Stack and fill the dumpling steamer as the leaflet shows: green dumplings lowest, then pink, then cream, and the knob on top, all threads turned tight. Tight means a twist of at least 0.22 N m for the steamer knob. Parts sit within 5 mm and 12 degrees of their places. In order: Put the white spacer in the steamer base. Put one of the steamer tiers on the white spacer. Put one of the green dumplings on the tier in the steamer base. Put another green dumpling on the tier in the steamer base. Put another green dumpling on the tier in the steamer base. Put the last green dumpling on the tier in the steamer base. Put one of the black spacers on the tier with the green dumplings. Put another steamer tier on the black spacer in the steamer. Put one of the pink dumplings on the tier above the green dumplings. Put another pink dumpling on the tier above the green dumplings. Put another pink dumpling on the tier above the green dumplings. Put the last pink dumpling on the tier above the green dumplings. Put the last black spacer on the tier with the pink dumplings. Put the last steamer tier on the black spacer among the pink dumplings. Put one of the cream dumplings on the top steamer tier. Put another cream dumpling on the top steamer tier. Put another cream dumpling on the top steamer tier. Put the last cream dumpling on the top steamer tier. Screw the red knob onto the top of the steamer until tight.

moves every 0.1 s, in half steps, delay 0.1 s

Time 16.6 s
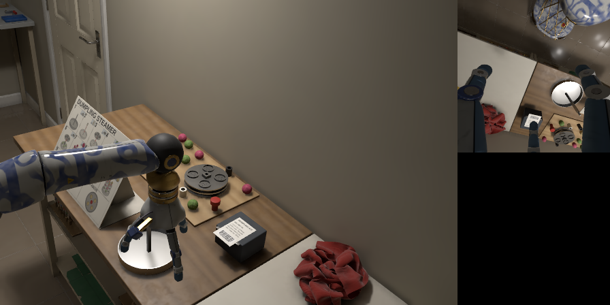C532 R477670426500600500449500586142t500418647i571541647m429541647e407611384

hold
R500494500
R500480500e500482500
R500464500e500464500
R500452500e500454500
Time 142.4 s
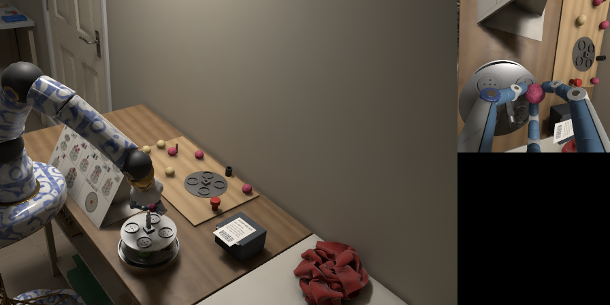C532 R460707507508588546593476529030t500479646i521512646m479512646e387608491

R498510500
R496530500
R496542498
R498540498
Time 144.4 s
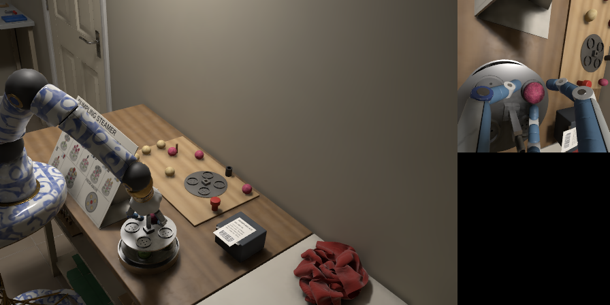C532 R459715506508588546593476529053t500467646i529516647m468519647e390611488

R500470502m504498500
R507448513500502502500
R518432529500504502500
R530436554498508500500
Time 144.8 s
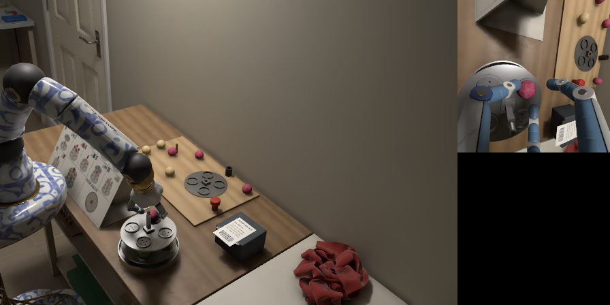C532 R461706509508588546593477527050t500467646i529516647m471517647e387607493

R542458575498514500500
R551482590500516500500
R555500592500516500500
R555510592500518500500
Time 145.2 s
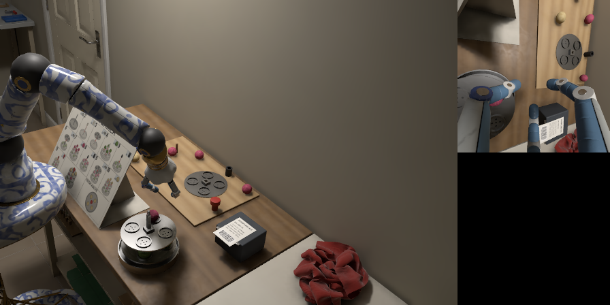C532 R471700527513589544596478518050t500467646i529516647m471517647e391606501

R553514592500518498500
R553514592500516498500
R553514592500516498500
R553516594500518498500
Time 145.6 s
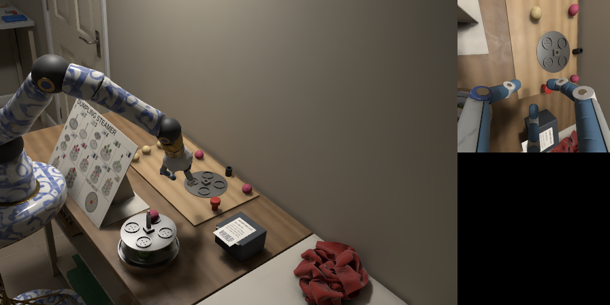C532 R481703544517589542597478507050t500467646i529516647m471517647e398609507

R553516594500518498500
R553516592500518498500
R555516592500518498500
R555518592500518496500
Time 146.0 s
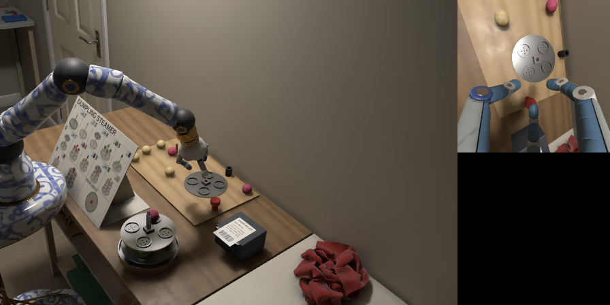C532 R494707566523589539597478493050t500467646i529516647m471517647e409616522

R553522592500516496500
R550530586502516496500
R546538578502516496500
R534542559502512498500
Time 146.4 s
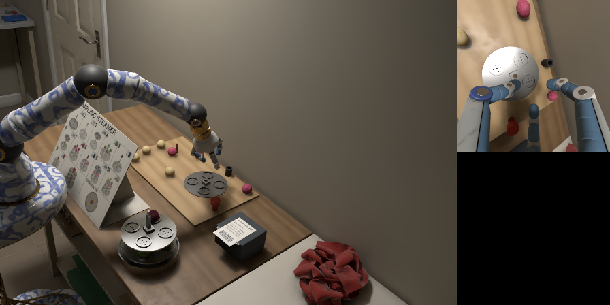C532 R505713585528589537596477482050t500467646i529516647m471517647e417626536

R518544533500506498500
R509534511
hold
hold
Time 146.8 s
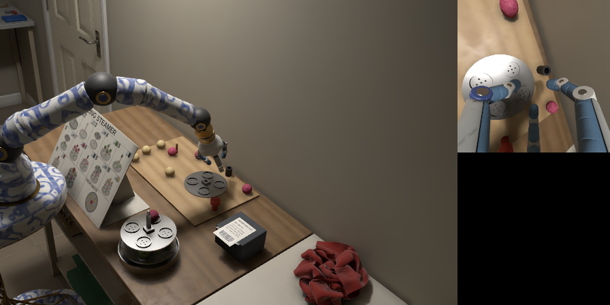C532 R507719589529589536595477479050t500467646i529516647m471517647e419631539

hold
B500497500
B500487500
R500500498 B501474501
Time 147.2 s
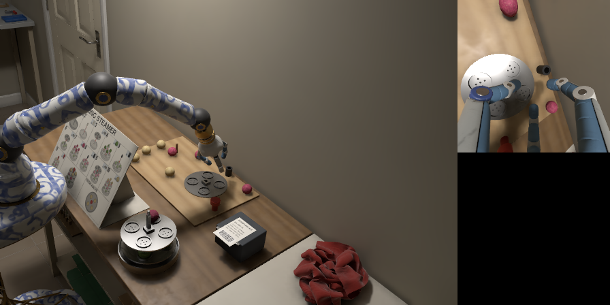C532 R508719589530588536595476479050t500467646i529516647m471517647e420631539

B501463501
B501457501
B501456501
B502459501
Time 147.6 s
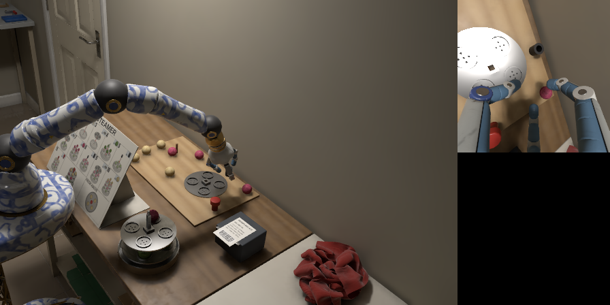C532 R520719575530588536595477479050t500467646i529516647m471517647e432631525

B501467501
B501480500
hold
hold
